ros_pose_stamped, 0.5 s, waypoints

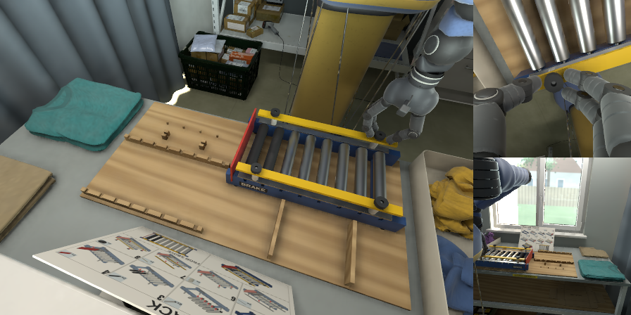R 553 71 137, 0 0 -100, -45 -89 0, 31, tips 0 -27 177, 15 26 179, -15 26 178. Base. Camera 1105 -225 653, -57 -14 -81, -24 97 0
pose: {position: {x: 0.5529, y: 0.0711, z: 0.1369}, orientation: {x: -0.973, y: 0.233, z: 0.000, w: 0.000}}
gripper: {position: 0.0306}
thumb: {thumb_x: 0.0000, thumb_y: -0.0270, thumb_z: 0.1768}
index: {index_x: 0.0152, index_y: 0.0263, index_z: 0.1785}
middle: {middle_x: -0.0152, middle_y: 0.0259, middle_z: 0.1782}
base: {forward: 0.0000, left: 0.0000, turn_left: 0.000}

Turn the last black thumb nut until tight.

pose: {position: {x: 0.5510, y: 0.0719, z: 0.1368}, orientation: {x: -0.969, y: -0.248, z: 0.001, w: 0.000}}
gripper: {position: 0.0305}
thumb: {thumb_x: 0.0000, thumb_y: -0.0271, thumb_z: 0.1768}
index: {index_x: 0.0152, index_y: 0.0264, index_z: 0.1785}
middle: {middle_x: -0.0152, middle_y: 0.0265, middle_z: 0.1781}
